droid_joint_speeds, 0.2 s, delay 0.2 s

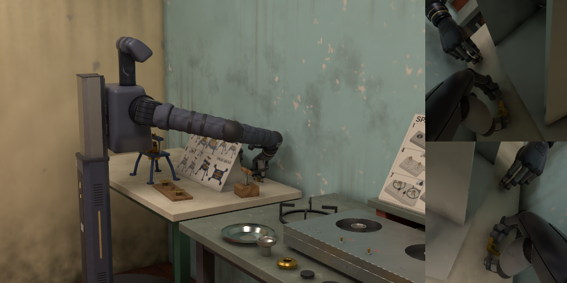R joints 76 35 -92 64 121 -61 -74, 598 -164 776, 0 0 -100, 0 100 0, 34, tips 15 22 124, 24 72 125, 7 72 125, -10 41 66, -21 39 60. L joints 69 31 -83 78 104 -53 -50, 560 45 781, 0 -7 -100, -8 99 -7, 35, tips 15 -22 124, 24 -71 126, 6 -72 125, -10 -40 66, -21 -39 59. Torso joints 616. Base. Camera -721 -2600 1482, 40 90 -19, 91 -41 -1

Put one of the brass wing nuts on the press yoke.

[0.00, 0.00, 0.00, 0.00, 0.00, 0.00, 0.00, 0.64, 0.000, 0.000, 0.000, 0.000, 0.000, 0.000, 0.000, 0.000, 0.000, 0.000, 0.000, 0.000, 0.000, 0.000, 0.000, 0.05, -0.04, -0.05, -0.01, -0.13, 0.04, 0.10, 0.64, 0.000, 0.000, 0.000, 0.000, 0.000, 0.000, 0.000, 0.000, 0.000, 0.000, 0.000, 0.000, 0.000, 0.000, 0.000, 0.000, 0.000, 0.000, 0.00]
